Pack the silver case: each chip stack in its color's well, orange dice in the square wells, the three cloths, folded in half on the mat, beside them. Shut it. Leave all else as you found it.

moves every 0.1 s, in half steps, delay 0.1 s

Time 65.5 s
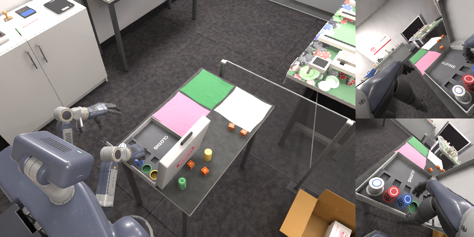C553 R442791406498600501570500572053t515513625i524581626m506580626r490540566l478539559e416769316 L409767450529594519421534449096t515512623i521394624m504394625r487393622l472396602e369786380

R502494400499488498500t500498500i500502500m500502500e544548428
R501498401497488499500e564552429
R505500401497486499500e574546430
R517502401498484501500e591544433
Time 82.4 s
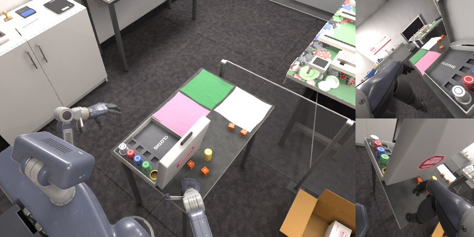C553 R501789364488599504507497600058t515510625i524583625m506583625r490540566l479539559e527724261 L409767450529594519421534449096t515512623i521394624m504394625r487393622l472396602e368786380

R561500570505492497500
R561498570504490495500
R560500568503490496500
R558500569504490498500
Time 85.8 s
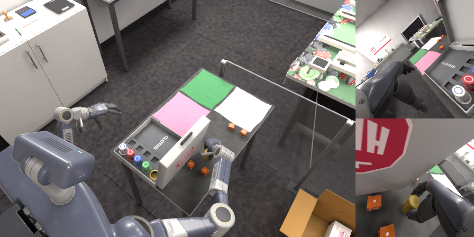C553 R531803422490599508491492599040t515518625i524573626m506573625r490540566l479539559e528738317 L409767450529594519421534449096t515512623i521394624m504394625r487393622l472396602e369786380

Rt500505500i500494500m500501500
Rt500502500i500498500m500499500
Rt500509498i499495498m500495498r500500499l500501499
Rt501515496i499492497m500492497r500500497l501500497
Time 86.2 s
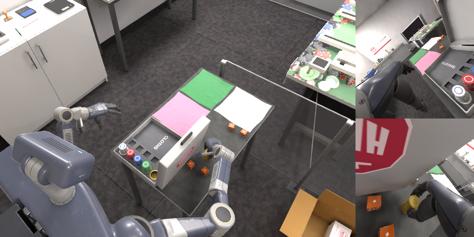C553 R531803422490599508491491599035t515521625i524570626m506572625r490540566l479539559e528738317 L409767450529594519421534449096t515512623i521394624m504394625r487393622l472396602e369786380

Rt501515496i499492498m500493498
Rt501516496i499491498m500493498r500500497l501501497
Rt501515497r500500497l501500497
Rl500500498
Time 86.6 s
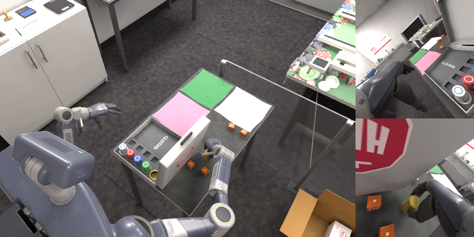C553 R531803422490599508491492599032t515522624i524569625m506570625r490540563l479539556e528738317 L409767450529594519421534449096t515512623i521394624m504394625r487393622l472396602e369786380

Rr500500497l500500498
R502488495
R506472490r500501497l500501498
R506458472e517476471
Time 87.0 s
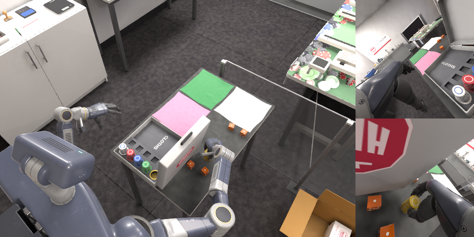C553 R532802421490599507491492599032t515522624i524569625m506570625r490540559l479540554e528738317 L409767450529594519421534449096t515512623i521394624m504394625r487393622l472396602e369786380

R498454443t502517496m500492498l500501498e524472442
R489462422t502519496i498490498m500491498r499501498e522480421
R483472414t503521494i498489497m500490497l500501499e516484418
R477480415t503522494r499501499e511482420
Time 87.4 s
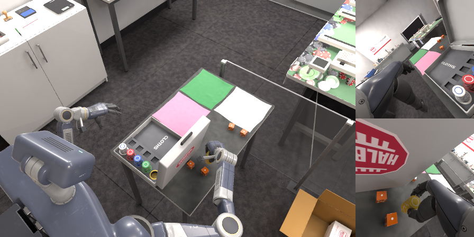C553 R532794410491599508491491599032t515522624i524569625m506569625r490541557l479541551e532733305 L409767450529594519421534449096t515512623i521394624m504394625r487393622l472396602e369786380

R468486420498502501500r500502499e505478423
R456490424498506501500i498488497e502474429
R447492428497508499500
R440496432496508500500
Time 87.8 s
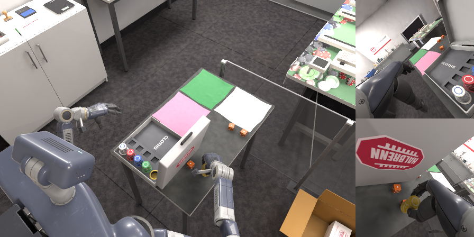C553 R525791392491599508493492599032t515522624i524569625m507569625r490543556l478541551e534727286 L409767450529594519421534449096t515512623i521394624m504394625r487393622l472396602e369786380

R437498434496508500500
R438498435496508500500
R439498435497508499500e487492453
R439498435497508499500e483502450
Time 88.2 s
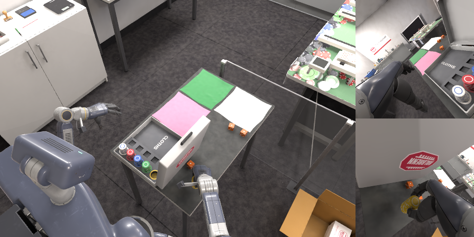C553 R512791377492600506499494600032t516522624i524569625m507569625r490543556l478541551e533723274 L409767450529594519421534449096t515512623i521394624m504394625r487393622l472396602e368786380

R438498435496508500500e481514449
R437500434496510500500e474524450
R437500434496510500500
R438498435496508500500
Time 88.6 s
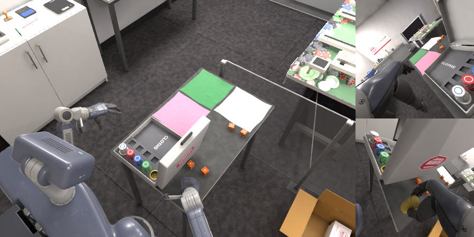C553 R498791362493600504507496600032t516522624i524569625m507569625r490543556l478541551e528726262 L409767450529594519421534449096t515512623i521394624m504394625r487393622l472396602e368786380

R438498435496508497500
R433498444496510497500
R423498463496516500500
R420496494496522500500
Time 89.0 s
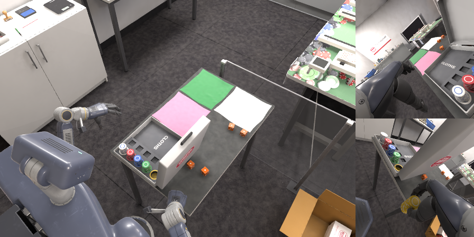C553 R484791349495600502514498599032t516522624i524569625m507569625r490543556l478541551e519735251 L409767449529594519421534449096t515512623i521394624m504394625r487393622l472396602e369786380

R424494528497526499500
R428494548500526500500
R430496556500528500500
R432496555499526498500e387624630
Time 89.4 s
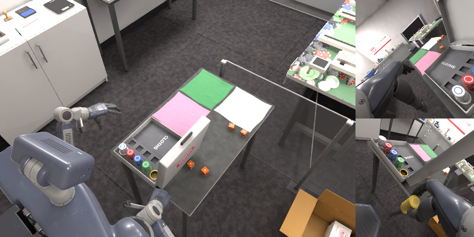C553 R468789353495600503533499595032t516522624i524569625m507569625r490543556l478541551e512763270 L409767450529594519421534449096t515512623i521394624m504394625r487393622l472396602e368786380

R433496550499524498500
R441496544500522500500
R457498531498516501500t501521494
R472504516497510499500e365526486
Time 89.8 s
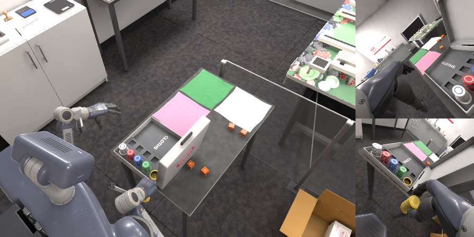C553 R454788365495600504551499586032t516522624i524569625m507569625r490543556l478541551e483785292 L409767450529594519421534449096t515512623i521394624m504394625r487393622l472396602e369786380

R480504513499508498500e353508468
R481496516502510499500e364496476
R481492519503510501500e399488496
R479496520502508499500
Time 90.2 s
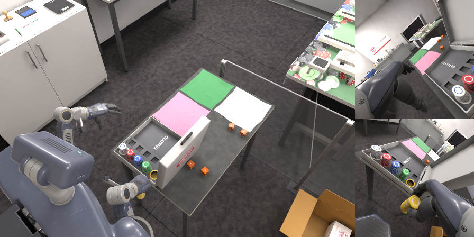C553 R449789368495600502558501582032t515522624i524569625m507569625r490543556l478541551e451788287 L409767450529594519421534449096t515512623i521394624m504394625r487393622l472396602e369786380

R479496533502516499500
R479496551504526498500
R498494562505532497500e424472544
R527494561509532495500e457480551
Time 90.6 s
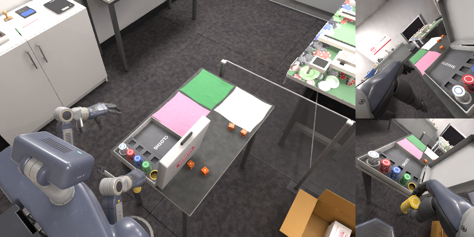C553 R444789377496600504568500574032t515522624i524568625m507569625r490543556l478541551e431782291 L409767450529594519421534449096t515512623i521394624m504394625r487393622l472396602e369785380

R553498556509532495500e474484549
R565502552510530497500e483484549
R562510542508524498500
R553518529505518497500
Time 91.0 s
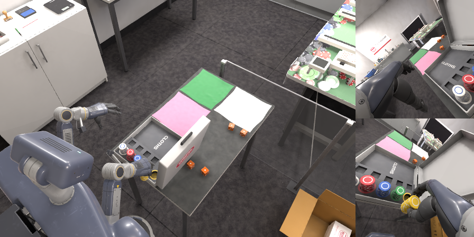C553 R454788390501600509583494555032t515522624i524568625m507569625r490543556l478541551e423778303 L409767450529594519421534449096t515512623i521394624m504394625r487393622l472396602e369786380

R540524516504510498500
R526524507
R515516499502500499500
hold
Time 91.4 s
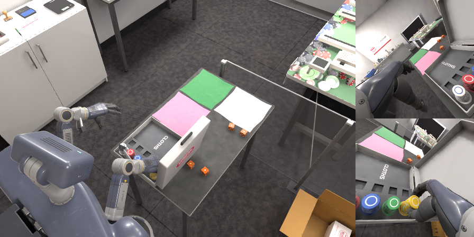C553 R463794396503599511588492547032t515522624i524568625m507569625r490543556l478541551e424778307 L409767450529594519421534449096t515512623i521394624m504394625r487393622l472396602e369786380

hold
R497498499
R497502499
R498504496497500499500
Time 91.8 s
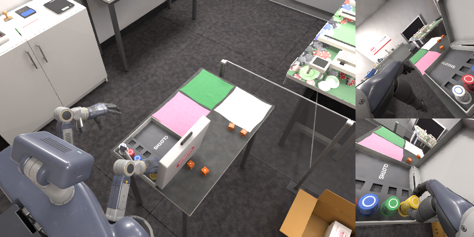C553 R464794396503599512588492548032t515522624i524568625m507569625r490543556l478541551e424778306 L409767450529594519421534449096t515512623i521394624m504394625r487393622l472396602e369786380

R497506495
R498506496
R499506498
R501506497
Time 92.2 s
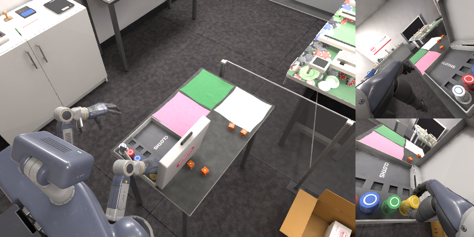C553 R463796396504599510588492548032t515522624i524568625m507569625r490543556l478541551e425778306 L409767450529594519421534449096t515512623i521394624m504394625r487393622l472396602e369786380

R501506497
hold
R500500496
R500500496
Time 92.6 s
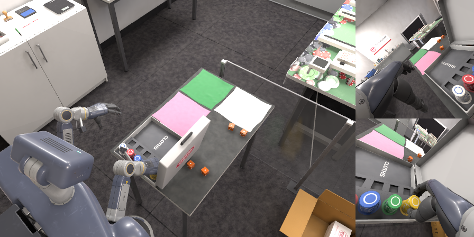C553 R463798396504599510588492548032t515522624i524568625m507569625r490543556l478541551e425779305 L409767450529594519421534449096t515512623i521394624m504394625r487393622l472396602e369786380

hold
R499498498
hold
hold
R501502497
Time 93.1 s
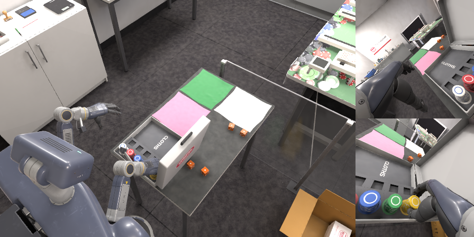C553 R463798396504599510588492548032t515522624i524568625m507569625r490543556l478541551e425779305 L409767450529594519421534449096t515512623i521394624m504394625r487393622l472396602e369786380

R501508497t503521495i499489497m499489496
R501510497
R499508498
R499506498e509506500
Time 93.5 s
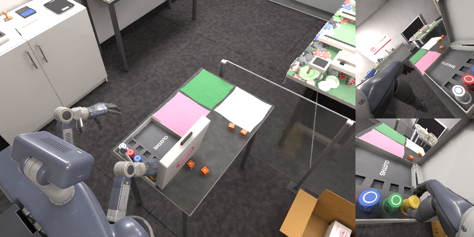C553 R463800396504599510588492548032t516522624i524568625m506569625r490543556l478541551e426779304 L409767450529594519421534449096t515512623i521394624m504394625r487393622l472396602e369786380

R498506496
hold
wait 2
R501498497t501511498i499494499m500495498
Rt499500500i500499500m500499500
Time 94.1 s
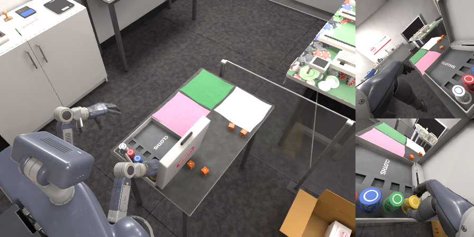C553 R463801395504599510588492548032t516522624i524568625m506569625r490543556l478541551e427780304 L409767450529594519421534449096t515512623i521394624m504394625r487393622l472396602e368786380

Rt500499500i500502500m500502500
Rt500498500i500503500m500503500
Rt500497500i500504500m500504500
Rt500493500i500509500m500508500r500499502l500499501
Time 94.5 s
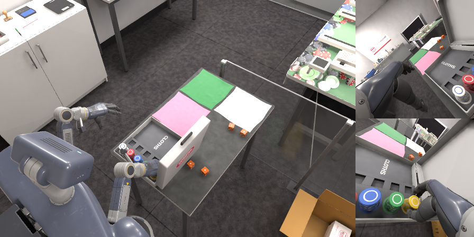C553 R463801395504599510588492548037t515519624i525571625m506572625r490543556l478541551e427780304 L409767450529594519421534449096t515512623i521394624m504394625r487393622l472396602e368786380

Rt500495500r500496504l501497503
Ri499505500r500499505l500498505
Rr500499503
Rr500501504l500500502
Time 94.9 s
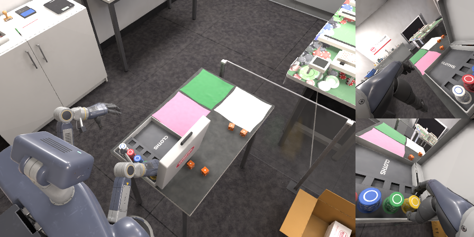C553 R463801395504599510588492548050t515514624i524579626m506579625r490541560l478539555e427780304 L409767450529594519421534449096t515512623i521394624m504394625r487393622l472396602e368786380

Rl501500502
Rr500501503
Rr500500502l501500502
Rl500500502
Rr500499501
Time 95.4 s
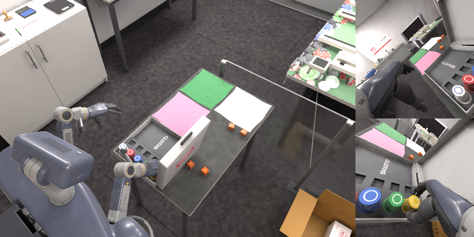C553 R463801395504599510588492548050t515514624i524579626m506579625r490541564l479539558e427780304 L409767450529594519421534449096t515512623i521394624m504394625r487393622l472396602e368786380

R499488498r500499501
R497468499l500500501
R485454488498496501500t500501500r500499501
R463450472497488504500
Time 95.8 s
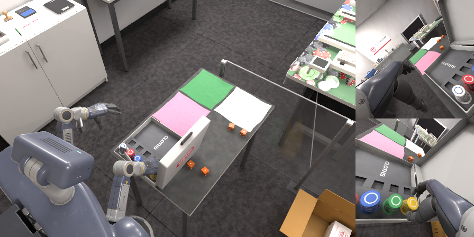C553 R463797395503599510587492548050t515514624i524579626m506579625r490540565l478539559e426779305 L409767450529594519421534449096t515512623i521394624m504394625r487393622l472396602e368786380

R442458458496478505500
R430478446495474503500e514512457
R432492438496472505500i500499500m500499500e533522447
R445496432495468507500e547524447
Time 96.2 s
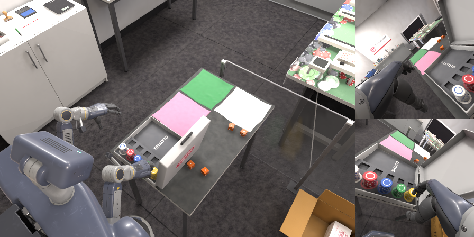C553 R449789386500600508578496562050t515515624i524579626m506579625r490540566l478539560e425779299 L409767450529594519421534449096t515512623i521394624m504394625r487393622l472396602e369786380

R472500433496470506500
R507502440498478505500
R530504444498482505500
R533502456500484504500
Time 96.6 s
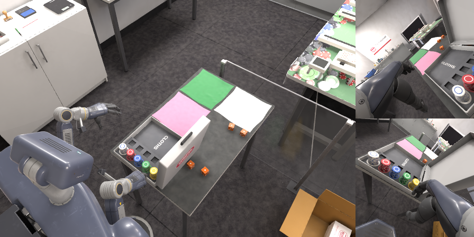C553 R446789372494600505565500576049t515515624i524578626m506578625r490540566l478539560e440786289 L409767450529594519421534449096t515512623i521394624m504394625r487393622l472396602e369786380

R529498469502488504500e676506524
R527498477502492504500
R528502476499494503500
R526502476499494503500
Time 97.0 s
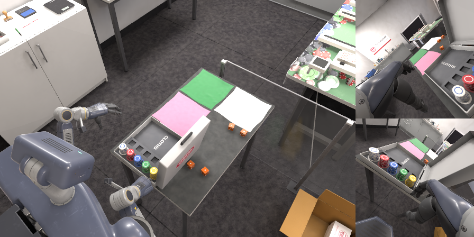C553 R452789366491599507557500582049t515515624i524578626m506578625r490540566l478539560e476787292 L409767450529594519421534449096t515512623i521394624m504394625r487393622l472396602e368786380

R523502475501494502500
R532502470501492502500
R551502458503486505500
R564502445504482507500
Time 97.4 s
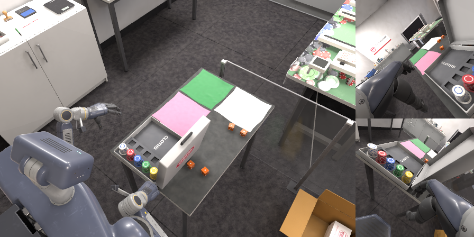C553 R459790360489599507552500585049t515515624i524578626m506578625r490540566l478539560e496780288 L409767450529594519421534449096t515512623i521394624m504394625r487393622l472396602e368786380

R566502437503482505500
R565502439501482506500e537358344
R570504453502484508500
R580504472505488509500
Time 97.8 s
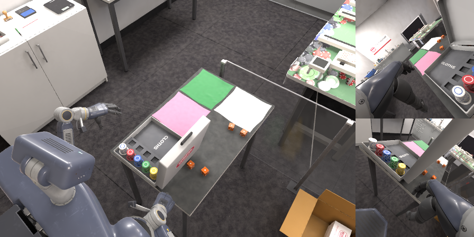C553 R474791347483598506540501592049t515515624i524578626m506578625r490540566l478539560e515751258 L409767449529594519421534449096t515512623i521394624m504394625r487393622l472396602e369786380

R584504511506498508500
R580502546506508508500
R573502564504510507500e543486548
R569504568503512505500e543496557
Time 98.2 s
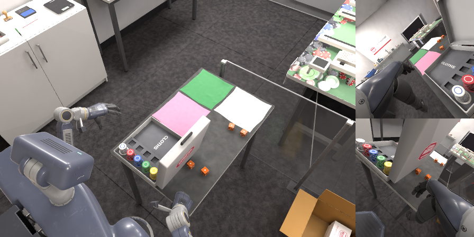C553 R491791352477597510540500592049t515515624i524578626m506578625r490540566l478539560e518730248 L409767449529594519421534449096t515512623i521394624m504394625r487393622l472396602e368786380

R564504568503514505500
R562504567503514505500
R562504567503514505500
R563504566505514504500e522508556
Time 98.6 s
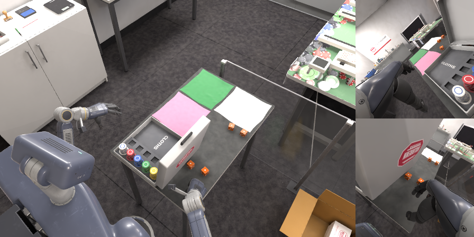C553 R506792368473595513549502587049t515515624i524578626m506578625r490540566l478539560e526730261 L409767450529594519421534449096t515512623i521394624m504394625r487393622l472396602e369786380

R563506569505514504500e521506559
R559508571503514505500e519508562
R553514572502512504500e515512569
R548520572501510502500
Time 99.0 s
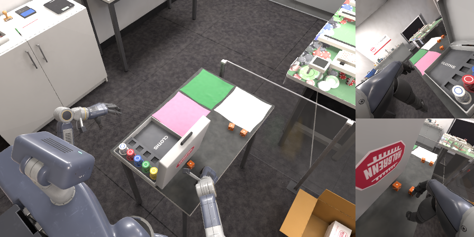C553 R519794384470594518557502582049t515515624i524578626m506578625r490540566l478539560e531732275 L409767450529594519421534449096t515512623i521394624m504394625r487393622l472396602e369786380

R540524565501508502500
R530526554501506502500
R518526536500504500500
R507524519e498510526
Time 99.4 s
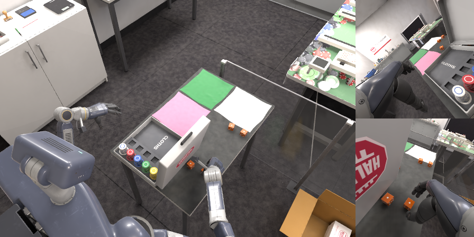C553 R528800398469593519561504579049t515515624i524578626m506578625r490540566l478539560e532735289 L409767450529594519421534449096t515512623i521394624m504394625r487393622l472396602e369786380

R501516506e499504512
hold
hold
hold
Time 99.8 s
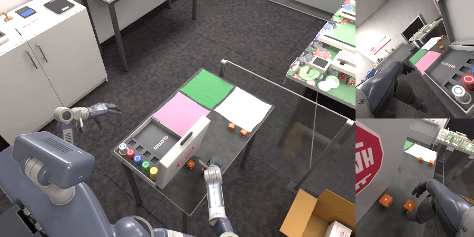C553 R528803400470593520562504579049t515515624i524578626m506578625r490540566l478539560e532737292 L409767450529594519421534449096t515512623i521394624m504394625r487393622l472396602e369786380

hold
hold
R498498501
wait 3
R495510498t500502500i500498500m500499500
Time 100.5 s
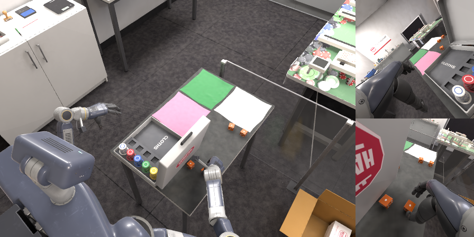C553 R528803400470593520562504579049t515515624i524578626m506578625r490540566l478539560e532737293 L409767450529594519421534449096t515512623i521394624m504394625r487393622l472396602e368786380

R492522497t500507499i500496499m500497499r500501498l501500499
R494526496t500502500i500499500m500499500r500501500l501500500
R496524497
R499520498r500500501
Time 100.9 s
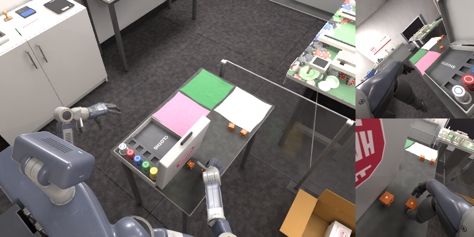C553 R527807400470593519562504579043t515518624i524576625m506576625r490541565l479539559e531739293 L409767450529594519421534449096t515512623i521394624m504394625r487393622l472396602e369786380

R499516498
hold
hold
hold
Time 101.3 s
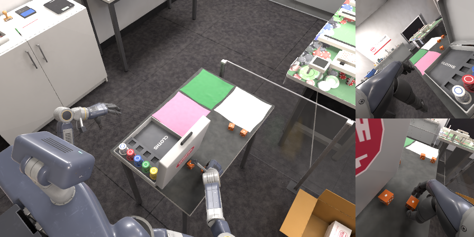C553 R527810400470593520562503579045t515517624i524577626m506577625r490541566l479539560e530741293 L409767450529594519421534449096t515512623i521394624m504394625r487393622l472396602e369786380

Rt500505500i500495500m501495500
hold
Rt500505500i500494500m500495500
Rt500504500i500494500m500495500
R497500499t500504500i500494500m500495500
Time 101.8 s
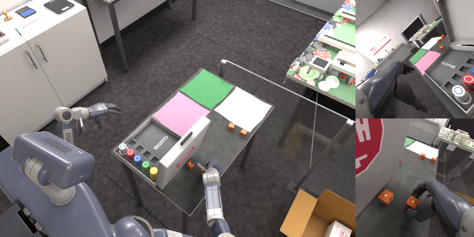C553 R527810400470593520562503579034t515522625i524571626m506572625r490541566l479539560e530741293 L409767450529594519421534449096t515512623i521394624m504394625r487393622l472396602e369786380

Rt500504500i500494500m500495500
Rt499500500i500499500m500495500
Rt500499500m500495500
Rt500502500i500497500m500499500
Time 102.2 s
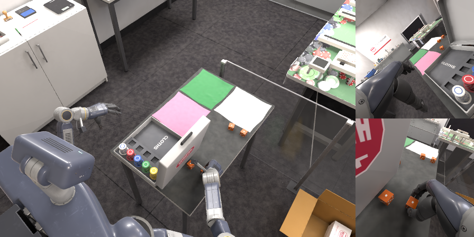C553 R527810400470593520562503579029t515523625i524568626m506566626r490541566l479539560e530742293 L409767450529594519421534449096t515512623i521394624m504394625r487393622l472396602e369786380

Rt501509498i499494499m500499499r500500499l500500499
Rt501514497i499492498m500497498r500500497l500500498
Rt501517495i499491497m499494497l500500497
Rt501516496r500500497
R499498498m499493498r500500497l501501497
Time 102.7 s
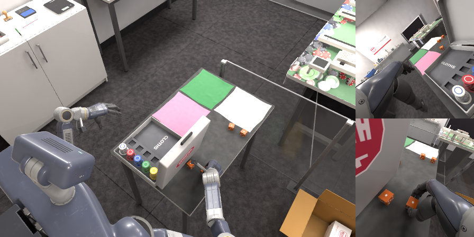C553 R527810400470593520562504579026t515525624i524566626m506565625r490540564l479539558e530742293 L409767450529594519421534449096t515512623i521394624m504394625r487393622l472396602e369786380

Rt502515497
Rr500500497l501501498
Rr500500497l500500498
R500488496
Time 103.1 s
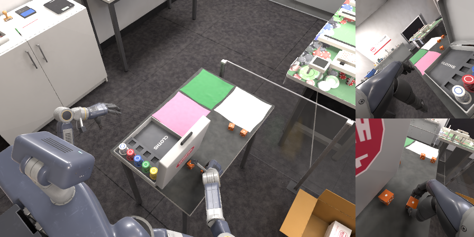C553 R527810400470593520562503579026t514525624i524566626m506565625r491540561l479540555e530742293 L409767450529594519421534449096t515512623i521394624m504394625r487393622l472396602e369786380

R501468493r499501497l500500498e508480494
R492450480e509472478
R476440458e507472456
R464448440t503516496r500501499l500501499e500480439
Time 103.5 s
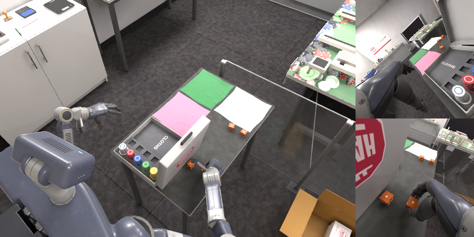C553 R526804398470593520562503579026t514525624i524566626m506565625r490541557l479540552e532738290 L409767450529594519421534449096t515512623i521394624m504394625r487393622l472396602e369786380

R454466427e491492430
R446478422500498500500e485496427
R439486421500496500500r500501499l500501499e480498427
R437488425499492498500
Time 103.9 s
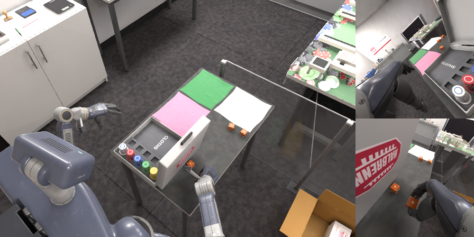C553 R517796383471593520562503579026t515525624i524566626m506565625r490542556l478541551e530736275 L409767449529594519421534449096t515512623i521394624m504394625r487393622l472396602e369786380

R434492428498486496500
R430494430497484495500
R429494431497482495500e476486449
R430494430496482493500e477480451
